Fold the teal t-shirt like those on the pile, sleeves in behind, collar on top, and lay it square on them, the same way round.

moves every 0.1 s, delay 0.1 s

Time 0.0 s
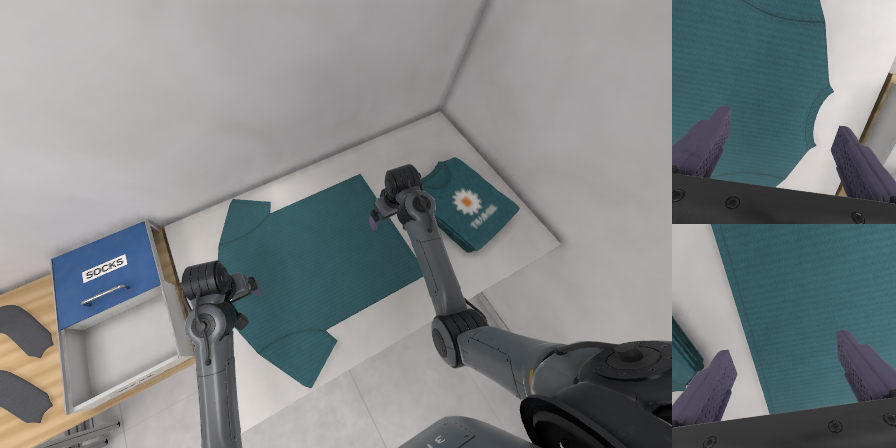C565 R540699344500600500411500454094e561650256 L436691282500600500411500455094e454652194 E473565

hold
R500500498 L500500498 B501499500
R500500495 L499500495 B504498500
R500500493 L499500493 B506496500
R499500493 L499500492 B508495500
R500500492 L500500492 B507496500
R499500494 L500500495 B505497500
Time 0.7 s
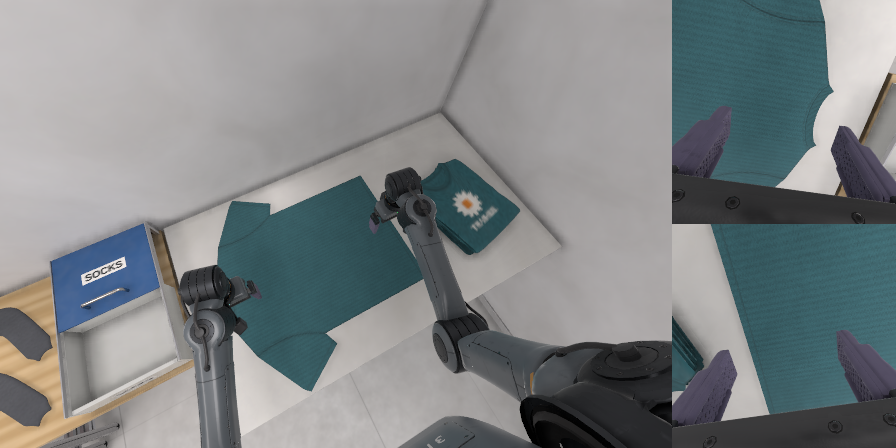C565 R540699341500600500411500454094e562651254 L436691279500600500411500455094e455652192 E473565

hold
L500500499
hold
hold
hold
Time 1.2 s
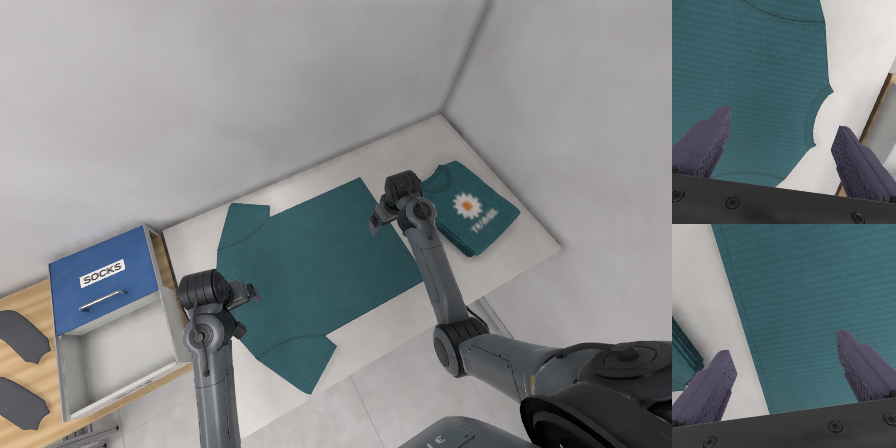C565 R539699340500600500411500454094e562651252 L436691277500600500411500455094e455652190 E473565

hold
B504498500
B512493500
B523486500
B533480500
B541475500
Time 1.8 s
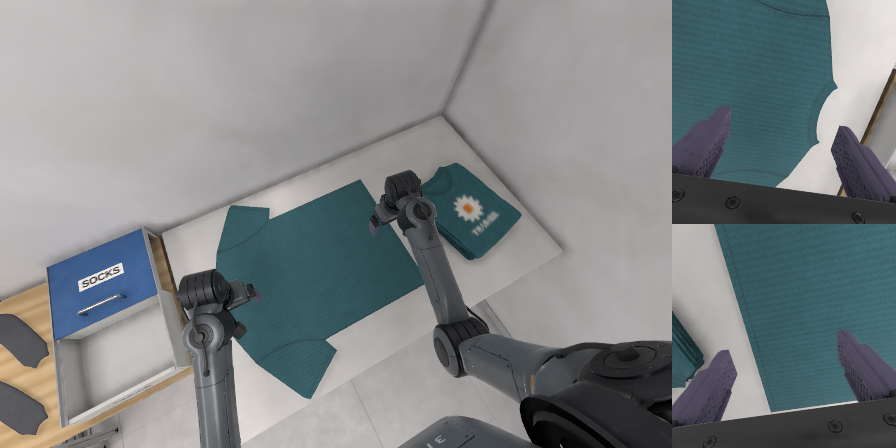C565 R539699339500600500411500454094e562651255 L436691277500600500411500455094e455652193 E473565

B547471500
B552468500
B554468500
B553468500
B550470500
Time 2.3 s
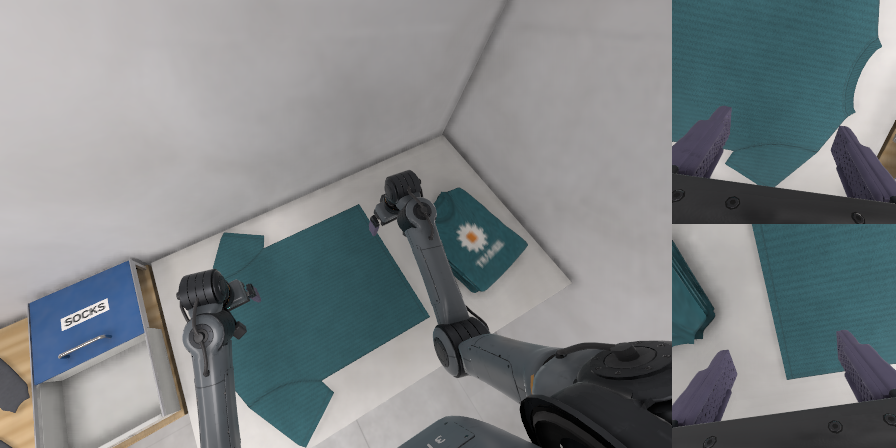C565 R539699340500600500411500454094e562651256 L436691278500600500411500455094e455652194 E473565

B545473500
B538477500
B529482500
B519489500
B508495500
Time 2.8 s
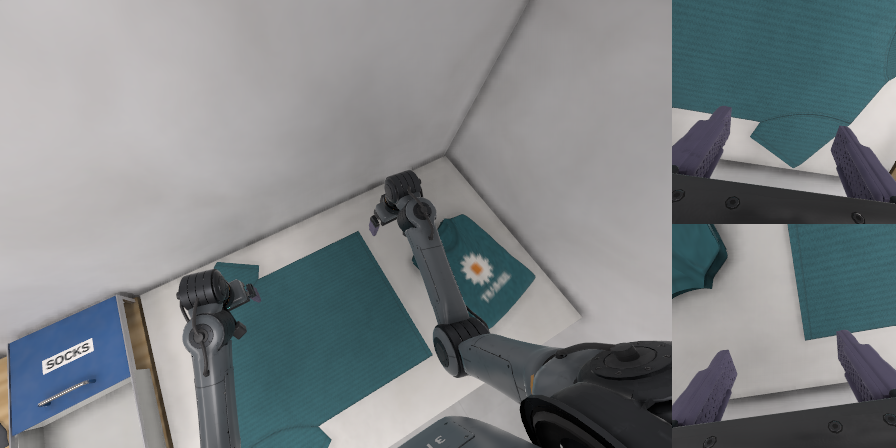C565 R539699340500600500411500454094e562651252 L436691278500600500411500455094e455652190 E473565

hold
hold
hold
hold
hold
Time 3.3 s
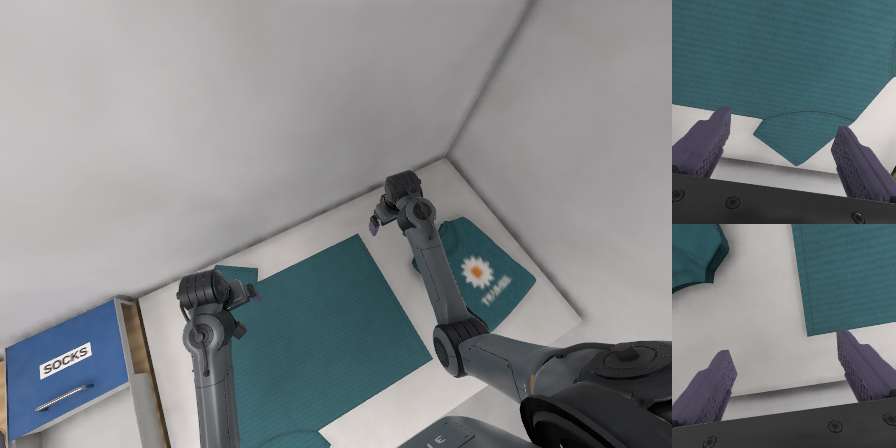C565 R539699340500600500411500454094e562651252 L436691277500600500411500455094e455652190 E473565

hold
R502500494500497500500 L503500492500502500500
R504500488500494500496 L505501484500504500496e511502485
R506502482500493500500 L507503477500505500500e516502481
R506501481500492500493 L508503475500506500493e517501478
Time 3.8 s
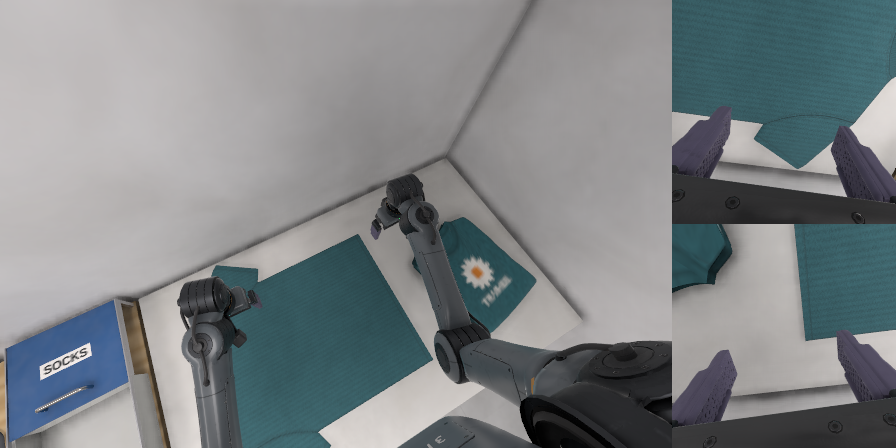C565 R540699336500600500414500449094e562652250 L437691273500600500409500458094e457652187 E473565

R507502479500490500500 L508504472500507500500e517499476
R507503477500489500490 L509505470500507500496e518498473
R508504475500488500500 L511506467500508500500
R509504474500487500500 L511507466500508500497
R509506472499487500493 L512509463499509500500
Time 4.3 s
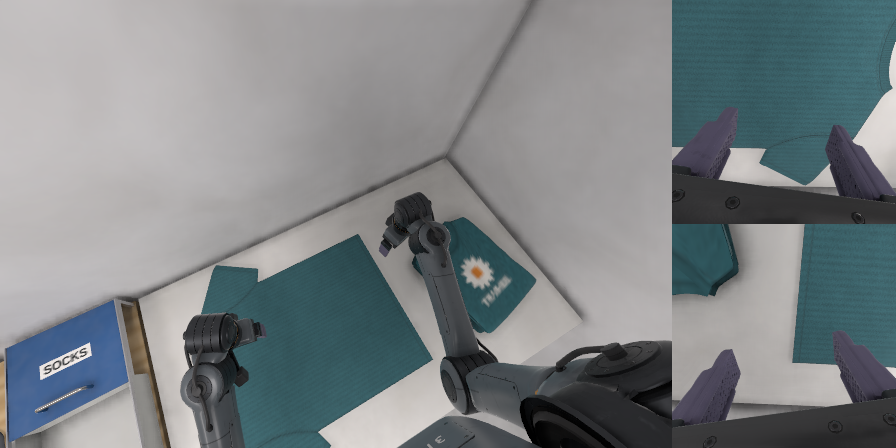C565 R545701322500600501428500431084e564653234 L443694254500600501404500473080e468651168 E473565

R509507470499486500492 L513510462499510500495
R511508468500485500500 L513512460500510500500
R512510467500484500495 L513514459500511500496
R511512467500483500500 L514515459500511500500
R511512467500483500496 L515516460500511500495
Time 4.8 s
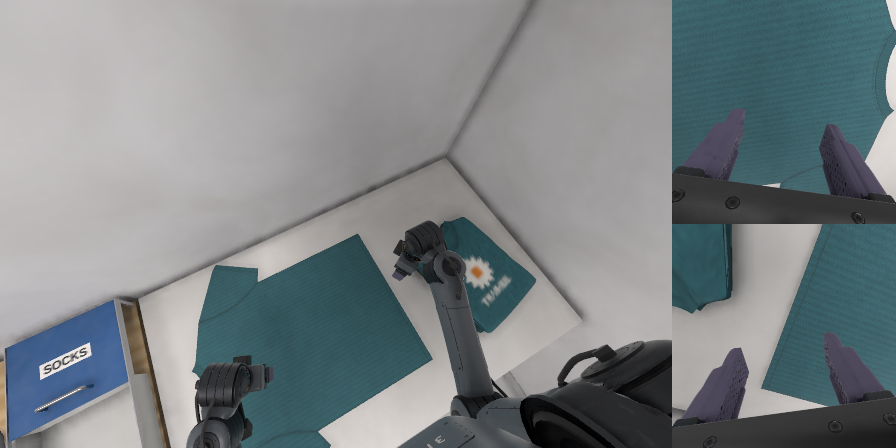C565 R551706305500600500451500413071e566650217 L450701232500600500400500493071e471644145 E473565

R512513465500483500500 L516518460500512500500
R512515465500483500495 L516519460500512500496
R512516466500483500500 L515520461500512500500
R511516467500483500496 L516520462500512499495
R511517467500483500500 L517520464500512499500
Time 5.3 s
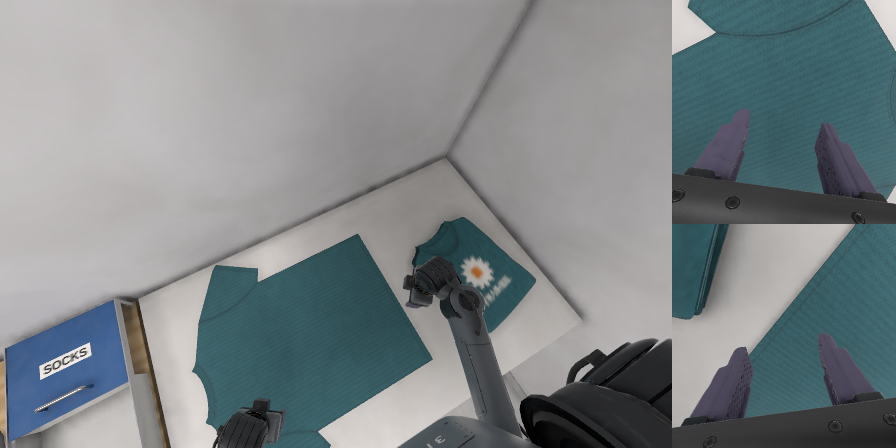C565 R557713287500600500479500402058e571646203 L458711213499600500401499514057e458634127 E473565

R512517467500483500496 L518521465500511499496
R511517468500483500500 L516521466500511500500
R511518470500484500497 L516521467500511500497
R512518471500485500500 L515521470500509500500
R511518472500486500500 L515522471500508499500
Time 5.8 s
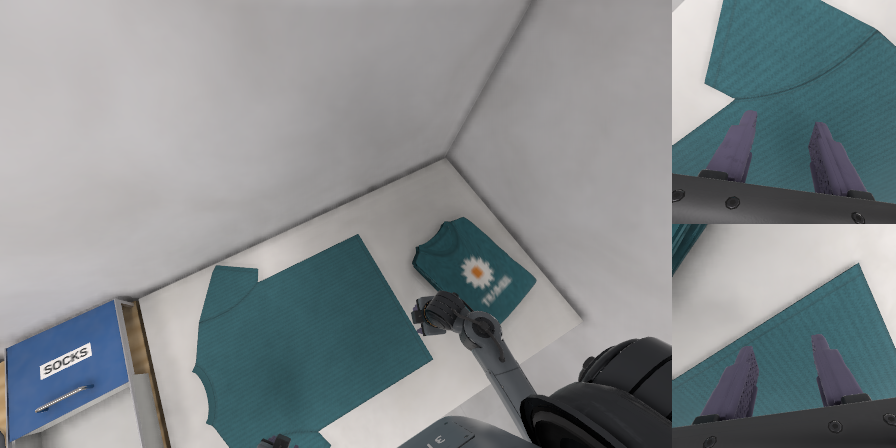C565 R563724268501600500514500401051e598635194 L467723192500600500406500535050e422624128 E473565

R510520473500488501500 L514522473500507499500
R508522475500489501496 L513523476500506500496
R508522478500489500500 L511523479500505500500
R508522480500490500500 L510522481500505500500
R506522482500491500500 L509520483500505500500
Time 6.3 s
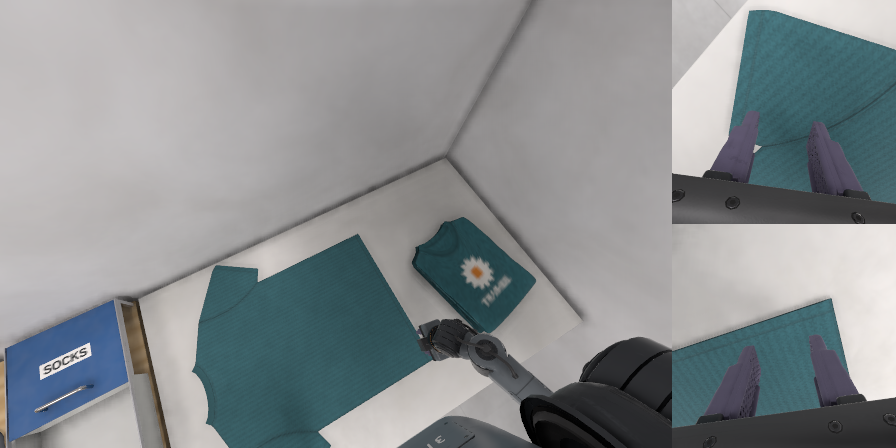C565 R568734256500600500534500406047e613628198 L473735180500600500411500545046e422625129 E473565

R506520483500492500497e507498505 L508518485500504500500
R506517486500494500507 L507516487500503500500
R504514488500495500500 L506513489500503500503
R502508494500497500500 L503508494
hold
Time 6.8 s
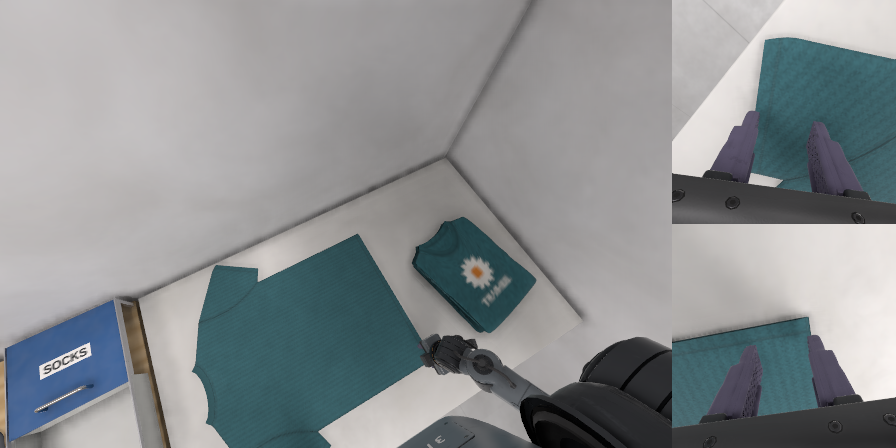C565 R571744248500600500545500411044e618627202 L477744172500600500414500551049e426629130 E473565

L500500500500500500495
hold
hold
L500500500500500500505
hold
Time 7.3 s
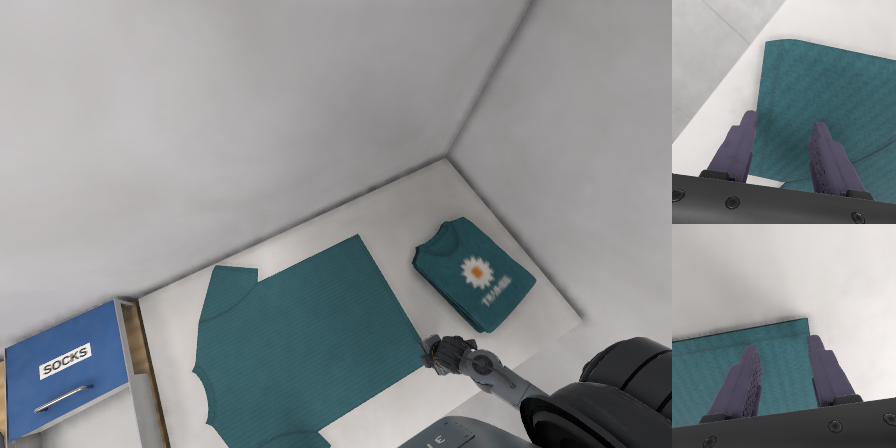C565 R570744248500600500545500411044e618627202 L478744172500600500414500551044e426629130 E473565

hold
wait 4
R500502500 L500502500
R500506501 L500505500
R500510501 L499509501
R500512501 L499512501
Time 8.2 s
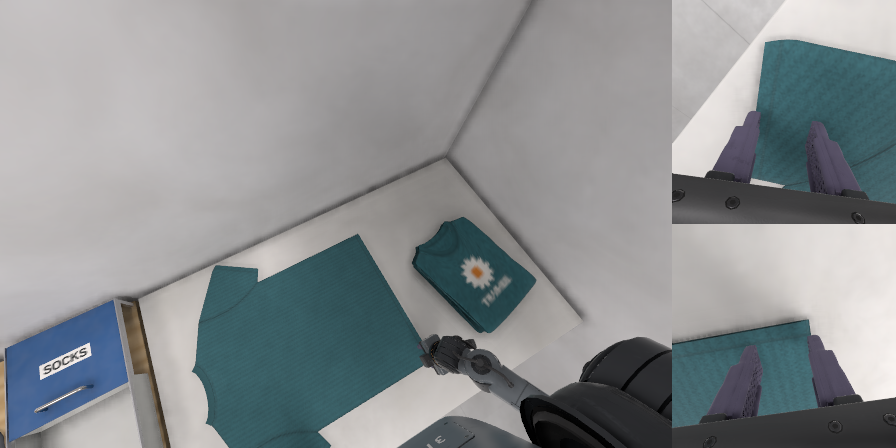C565 R571746248500600500545500411044e617628202 L477745172500600500414500551044e426629131 E473565

R500513501 L500514501
R500513502 L499514500
R500510501 L499510501
R499507500 L499506500
L499503500
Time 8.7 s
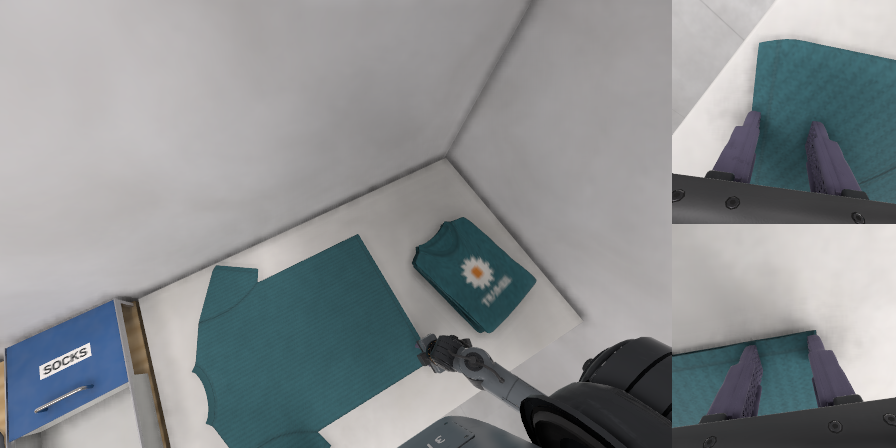C565 R570752249500600500545500411044e614631205 L477752173500600500414500551044e429632132 E473565

hold
hold
R500502500500499500494 L499502500500500500494
R499502501499499500490 L498502501500500500490
R499502501499500500500
R499502501500500500490 L497502501500500501490
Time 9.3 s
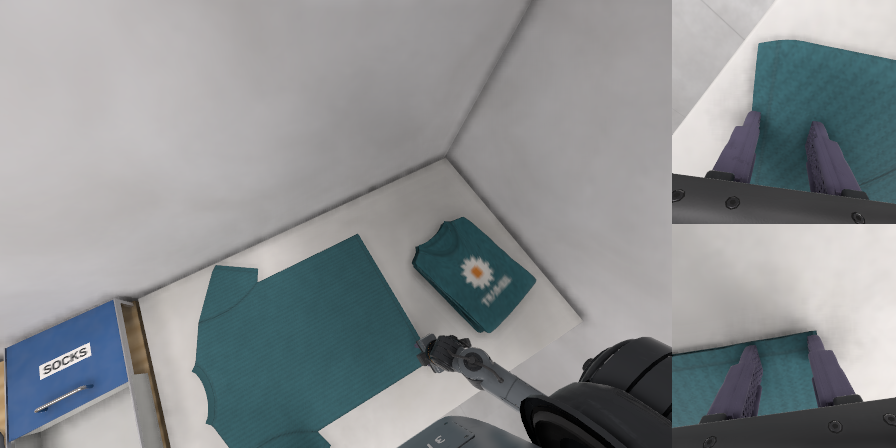C565 R570752249500600500546500411044e614631205 L477752173501600500414501551044e429632132 E473565

R499502501500500500500 L497502501500500501490
L497502501
R499502501499500500490 L497502501500500500497
R500502501499500500490 L497502501500500500492
R500502501500500500490
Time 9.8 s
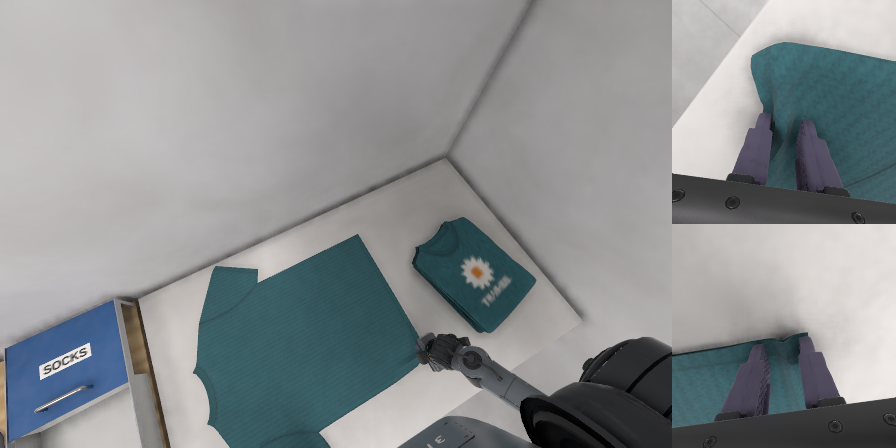C565 R570752250500600500546500411029e614632206 L476752173500600500414500551025e429632133 E473565

R500502500500500500491 L497502500500500500497
R500502500
R500502500499500500497 L497502501500500501494
R500502500 L497502501
R500502501500500500495 L498502501500500500497
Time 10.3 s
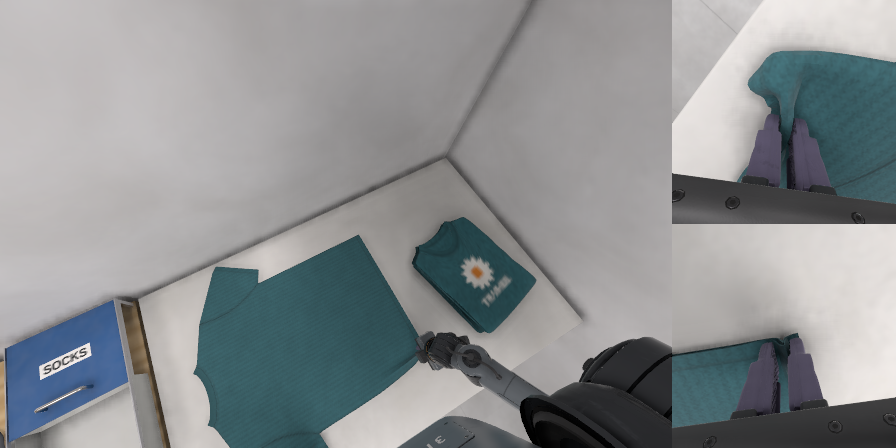C565 R569752251500600500546500411014e614632206 L476752174500600500414500551012e429632133 E473565

R499502501 L497502501
R499502501499500500497 L497502501500500501497
hold
R499502502 L497502501
R499502502
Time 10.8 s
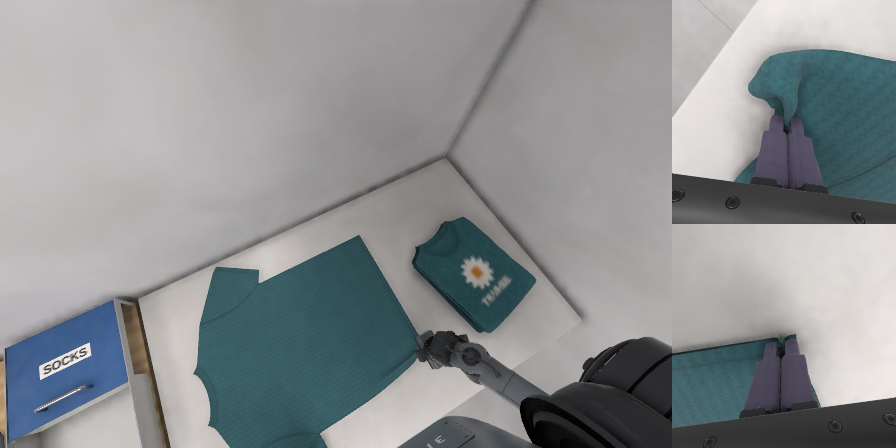C565 R569752251500600500546500411005e614633206 L475752174500600500414500551005e428632133 E473565

R499502502 L496502501
R499502502500500500490 L497502501501500500490
hold
hold
hold
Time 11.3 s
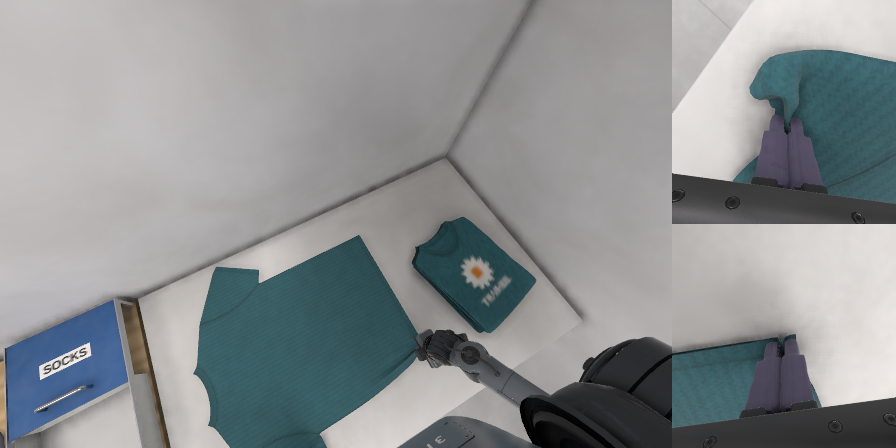C565 R569752252500600500546500411005e613633207 L474752174500600500414500551004e428632133 E473565

hold
R500500500 L498498500499500500500
R500498500 L498495501
R500497500499500499500 L499491501499500500500
R501496501498500498500 L500488500499500500500
R500495501498500499500 L499485501498501500500
R499494501498500499500 L498483503497501500500
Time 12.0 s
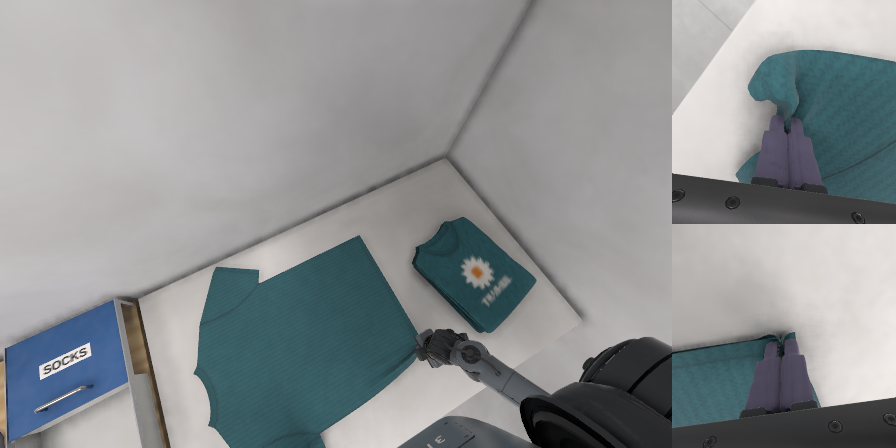C565 R569750252501600498546498411005e613633206 L474747175500600498414501552004e425629131 E473565

R499493501497500498500 L498482504497501499500
R499492503497500498500 L497481505497502499500
R499493503497500499500 L497480506497503499500
R499493503496500499500 L497481507497503499500
R499493503496500498500 L495482508497504499500
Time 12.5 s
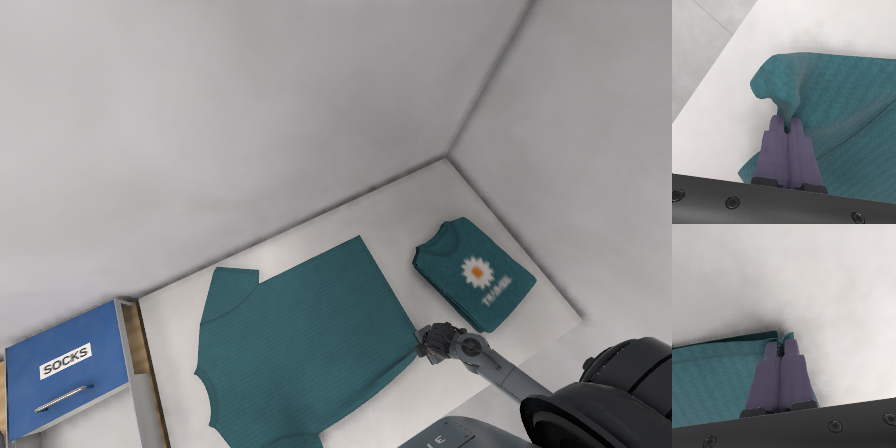C565 R568746253504600493546492411005e611634206 L472737177501600493416505555004e422626130 E473565

R498494503497500498500 L495482510498504499500
R498494505497500498500 L495483511497504499500
R498494505497500498500 L495483512497505499500
R498494505497500498500 L493484514497506499500
R498494505497500498500 L493485514497506499500
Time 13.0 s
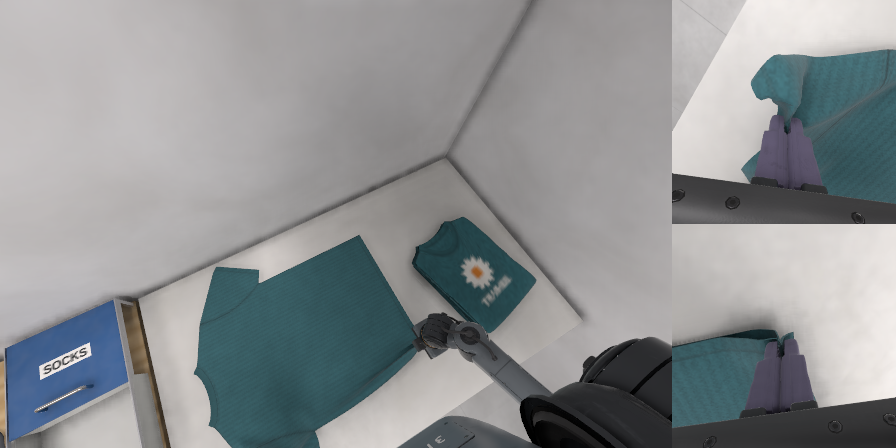C565 R567743255507599488545486412005e608636205 L470728183502599488421509560004e423625128 E473565

R498495505497500499500 L493486514497506499500
R498495506497500499500 L492486516497506499500e545513495
R497496506496500498500 L491488516497507498500e558517500
R496496507497500498500 L491489517497508498500e571519507
R497496507497500498500 L490490517497508499500e578519516
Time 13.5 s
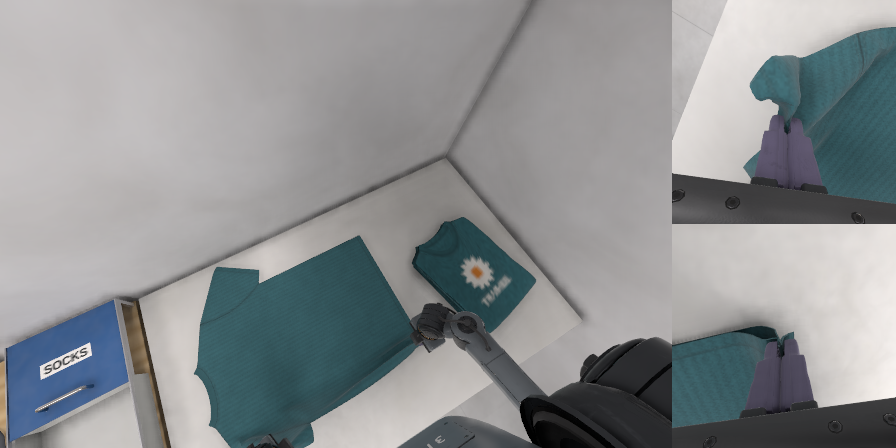C565 R566740259509598481545479413004e598641206 L465719192504598483430515570004e453633126 E473565

R498496507497500498500 L491491517497507499500e575516527
R496497508497500498500 L490492518497508499500e563513535
R495497508497500498500 L490493520497509498500e548510538
R496498507497500498500 L490494521497509498500e532509534
R497498507497500498500 L490494521497508498500e518508529
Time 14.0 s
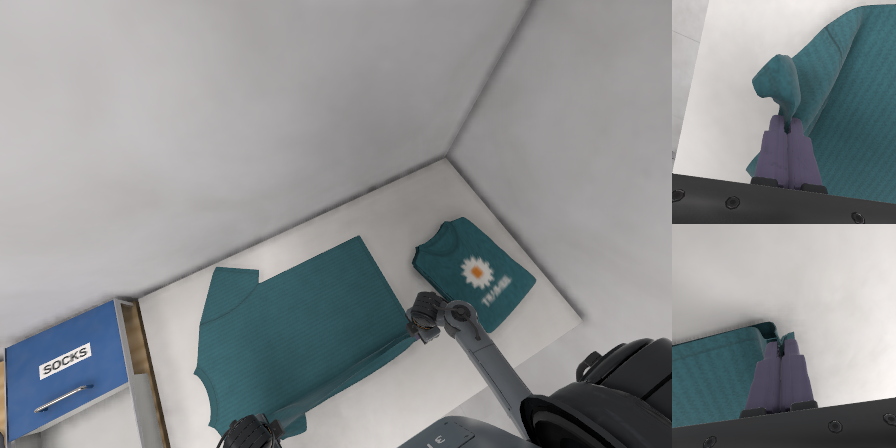C565 R564738262512596476544473414004e591644207 L460715201504597478440520578004e481639140 E473565

R496499507497500499500 L490496521497508498500
R495499508497500499500 L490497521498509497500
R496499508497500498500 L490498522498509497500e498509522
R497500508497500498500 L489500521498508498500e490510517
R496501507497500498500 L489501520498508498500e488510517
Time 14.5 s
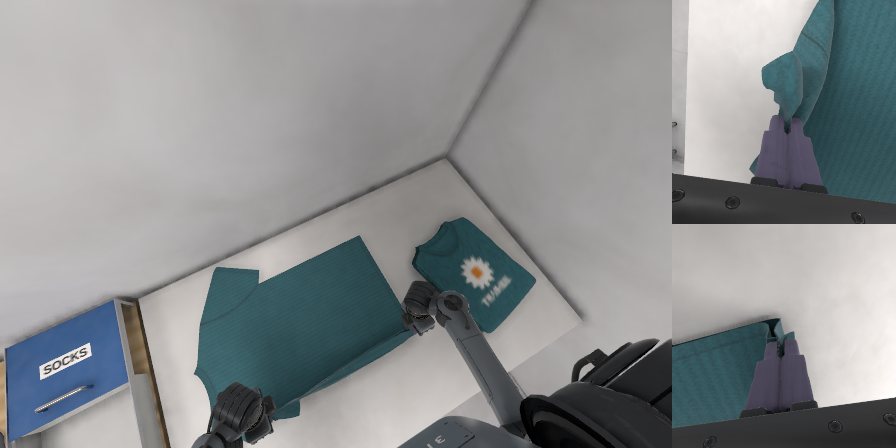C565 R562737267515595471543468416004e583647211 L454713212505596472455527585004e487644155 E473565

R495500507497500498500 L489502521498508497500e487509518
R496500508496500498500 L490503521498508497500e485508518
R496501508497500499500 L490505520498508497500e486508520
R496502507497500498500 L490506519498508497500
R497503506497500498500 L490507518498508497500
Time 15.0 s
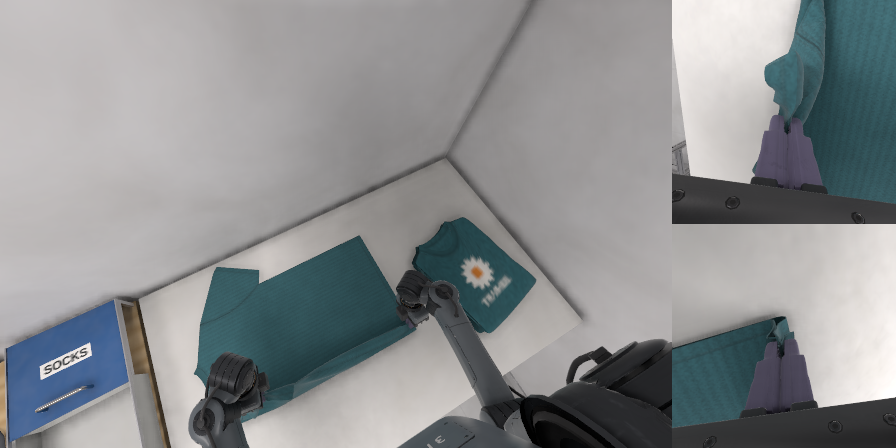C565 R559738271518592465542461418004e577650219 L448715225506594467471533590004e479649168 E473565

R497503507497500498500 L490508519498507497500
R497503507497500498500 L491509518498507497500
R497503507497500499500 L491510517498507497500
R497504506497500499500 L491511516498506497500
R497504506497500498500 L492513515498506497500
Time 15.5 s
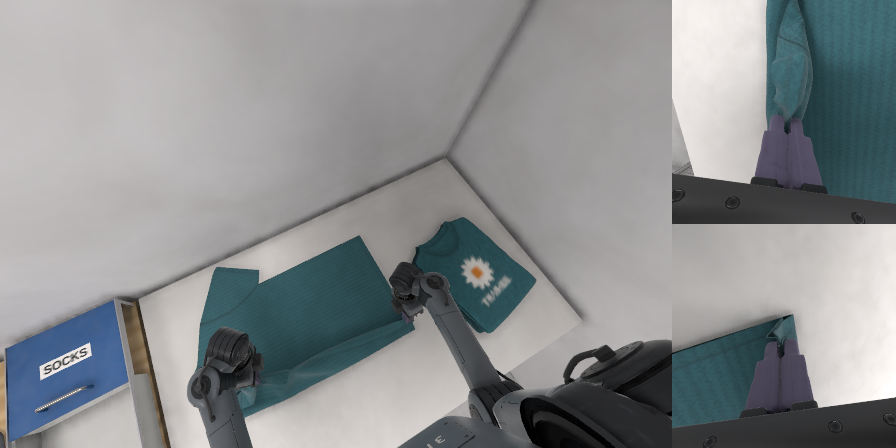C565 R558740275520589460541455421004e574652226 L443720234506592462486539591004e470652180 E473565

R497504506497500498500 L493513515498506497500
R498504504497500499500 L494511512498504498500
R498503503498500499500 L496509509499503498500
R499502502 L497507505
R499502501 L498504504500502499500
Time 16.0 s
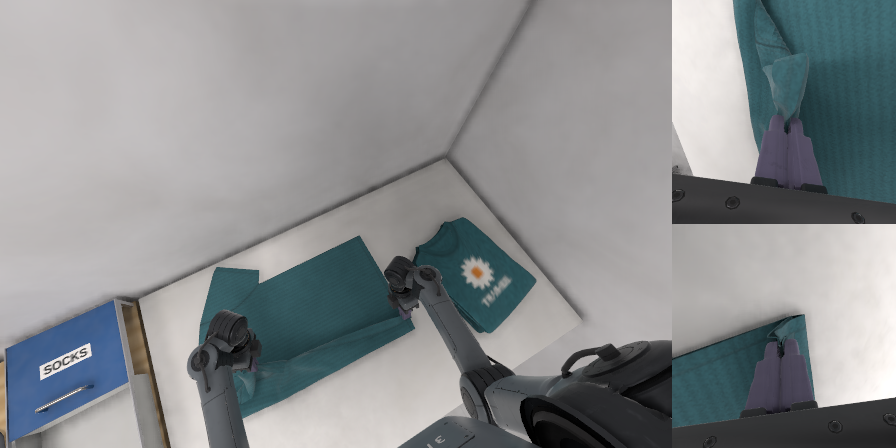C565 R557742277523587456539450423004e572653231 L440726241507590458494543590004e463652187 E473565

R500501501499500500500 L499502502
hold
hold
hold
hold
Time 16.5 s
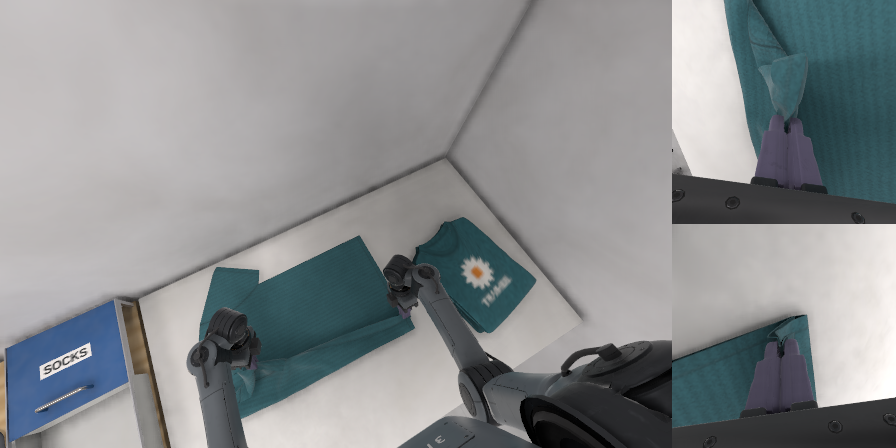C565 R556742278523586455539449423004e572653232 L439727242507590458496542590004e461652188 E473565

hold
hold
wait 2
R499501500 L499503502499501499500
R499502500499500499500 L499506503498502499500
R499503502498500499500 L498508505499502499500
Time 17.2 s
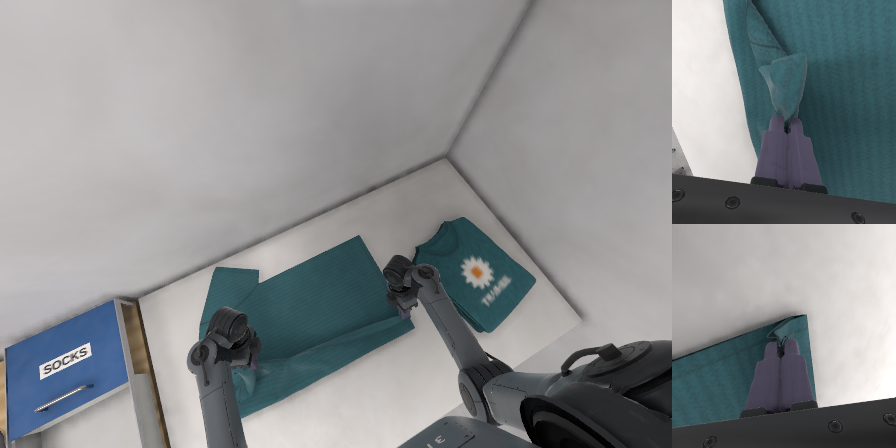C565 R556743277523586454539449424004e572653233 L439729242507590456498544590004e460652190 E473565

R499504502498500499500 L497511506499502498500
R499504502498500499500 L497513506498503498500
R499504502498500498500 L497514506498503498500
R500505502497500498500 L498515505498503498500
R500505501497500499500 L498515504
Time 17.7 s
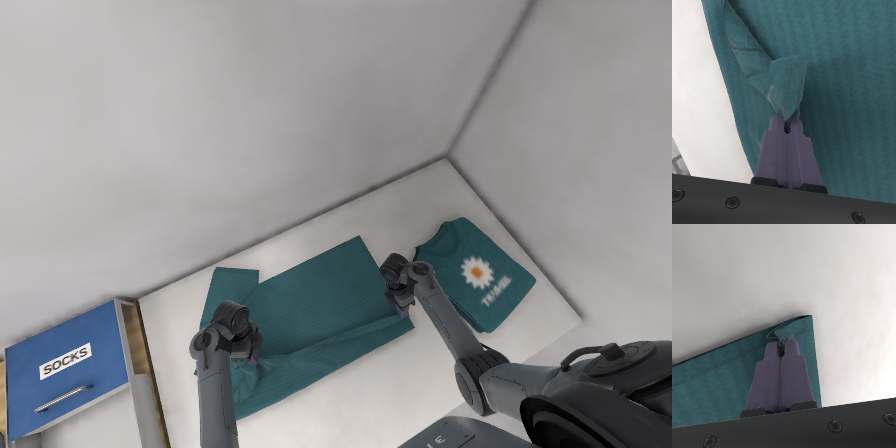C565 R556745278526583450538444426004e571653238 L438736245508588452504547588004e452651196 E473565

R500505500498500499500 L498515503499502499500
R499506500498500499500 L499516502498502498500
R499505500497500499500 L500515502498501499500
R500504500498500499500 L500513501498501499500
R501504500498500499500 L500511500
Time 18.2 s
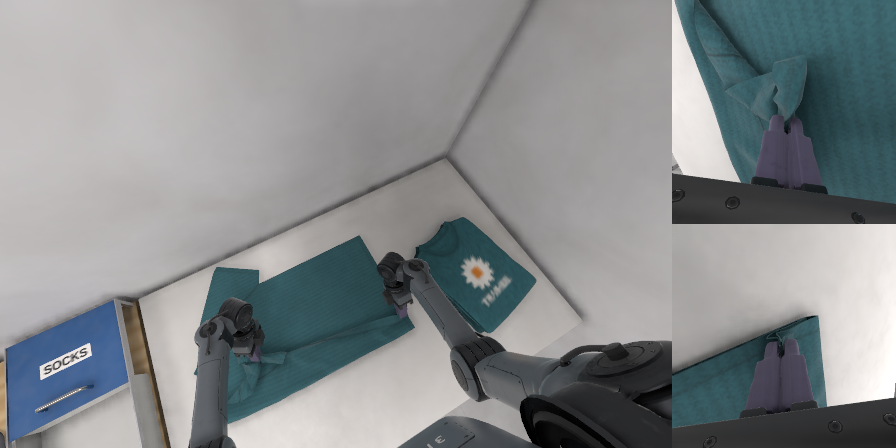C565 R555748279527580447537441428004e570653243 L437743246508586449507550586004e446649203 E473565

R501503499 L500509500499500500500
R500502500499500499500 L500507501
R500502500 L500505500
hold
L500501500
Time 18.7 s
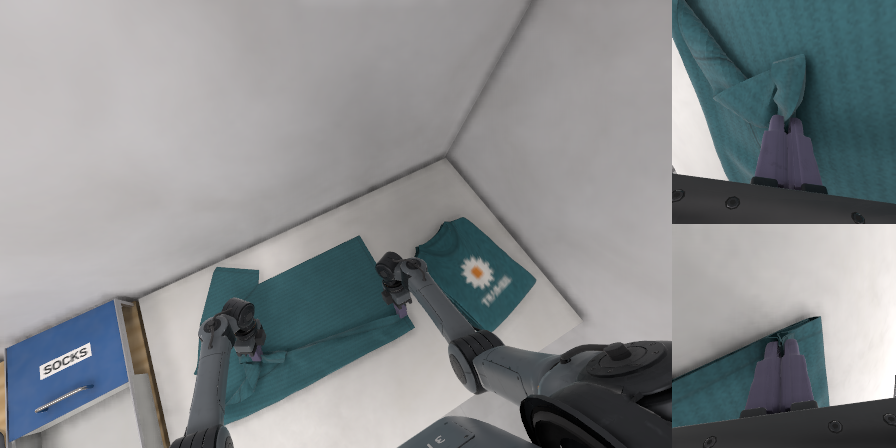C565 R556749279528579446536439430004e569652246 L437748246509585448507551586004e443647207 E473565

R500501499
hold
hold
hold
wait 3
R501498499 L502495498500499500500
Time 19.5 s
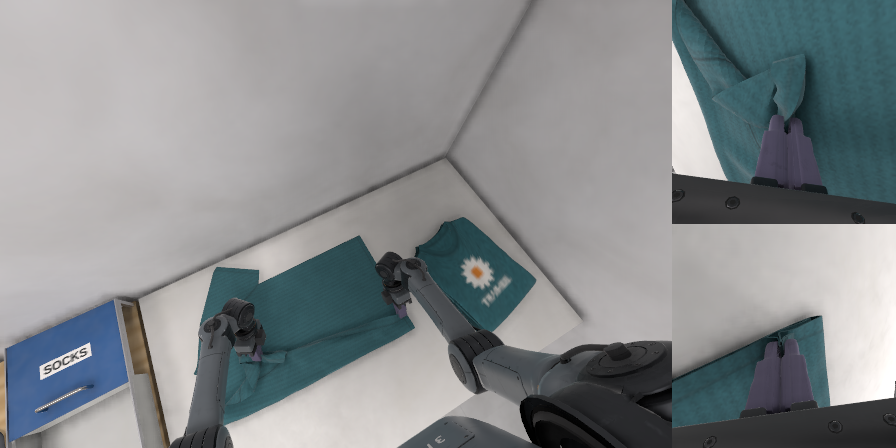C565 R555749279528579446536439430004e569652246 L437748246509585448507551586004e443647207 E473565

R501497498501500501500 L503490496500498501500
R501496497502500501500 L503487493501498502500
R501495498502500501500 L504484492501497502500
R501494498503500501500 L504482491501497502500
R501493498503500502500 L505481490502496502500
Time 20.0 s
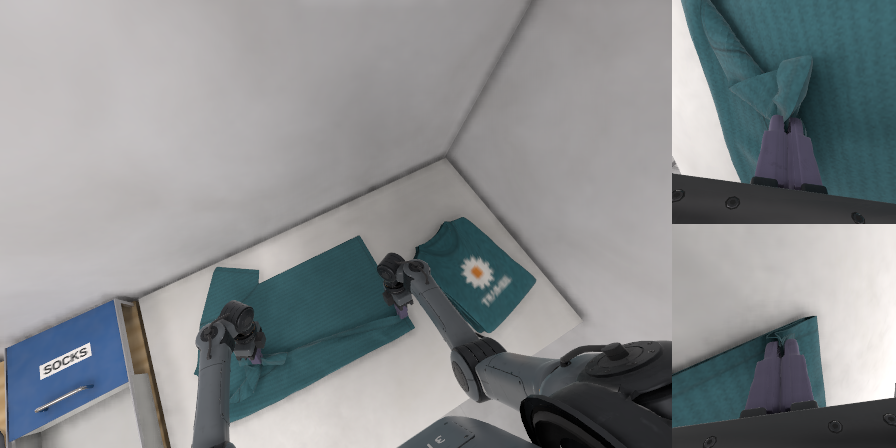C565 R556747278527581448537441428004e570653242 L438742244509586450503550587004e448650199 E473565

R502493496503500502500 L507480488502496503500
R502493495504500502500 L507478486502496503500
R503493495504500502500 L507477485502495503500
R503493495504500502500 L508477484502494504500
R503493494504499502500 L510476483503493504500
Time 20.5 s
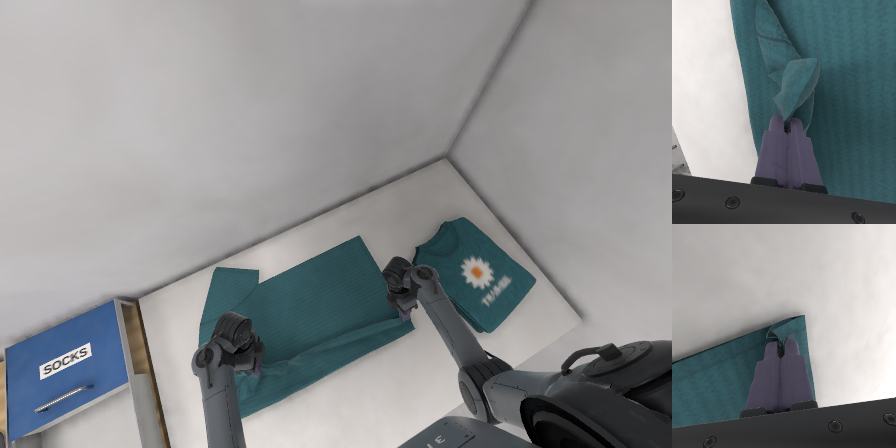C565 R557743276523586454539449423004e573652230 L442729236508589456492545589004e465652183 E473565

R503493493504499502500 L510474481504492504500
R504492492504500502500 L510473479504491504500e529494469
R504492491505500502500 L511473478504491505500e523492464
R505494491505500503500 L512475477504491505500e518490462
R505495491504500503500 L513480477504491504500e516489464
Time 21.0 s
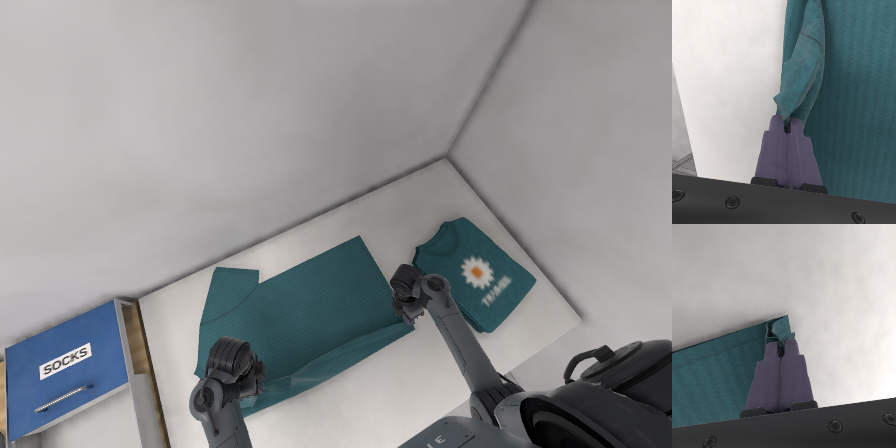C565 R559739272520590461541456420004e575651221 L447716227507593464476537590004e477650169 E473565

R505496491504500502500 L512488477504491504500e513488466
R504498491505500502500 L511495477504491504500
R504500491505500502500 L512499477505490504500
R504501492504500503500 L512500477505490504500
R504501492504500503500 L511501478505491503500
